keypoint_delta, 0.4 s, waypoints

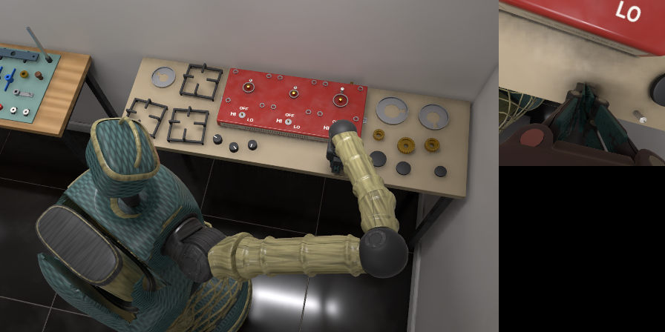R 181 1635 724, 0 100 -1, 98 0 -21, 4. Base. Camera 2482, -7 91 41, 100 8 0

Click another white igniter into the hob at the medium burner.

R426431587505501499496501501 B500500500
